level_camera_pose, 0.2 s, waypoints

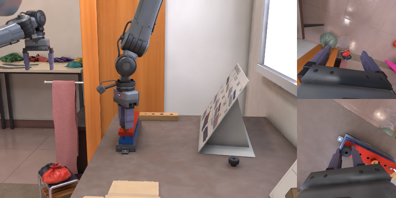R -79 366 1073, -1 100 0, -55 0 83, 32. L -481 217 1406, 0 100 0, -100 0 -5, 94. Base. Camera 466, 0 25 97, 100 0 0
R480591518499600500445500583032 L380554601500600500400500495094 B500500500

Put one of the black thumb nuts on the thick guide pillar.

R480592518500600500463500593047
